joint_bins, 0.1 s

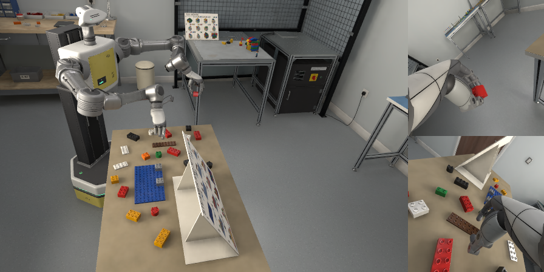R joints 80 53 -86 119 59 -104 138, 628 -206 51, 1 0 -100, 58 -82 1, 24, tips 15 22 122, 17 78 123, 7 48 80, -10 43 71. L joints 68 67 -70 127 48 -90 99, 625 254 99, 0 0 -100, -92 -39 0, 25, tips 15 -30 134, 26 -71 135, 7 -71 135, -11 -47 60. Torso joints 604. Base. Camera 1192 -1178 884, -26 76 -59, 93 37 7

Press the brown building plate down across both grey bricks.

128 128 128 128 128 128 128 64 128 128 128 128 128 128 128 128 128 128 128 128 128 128 128 128 128 128 128 24 128 128 128 128 128 128 128 128 128 128 128 128 128 128 128 128
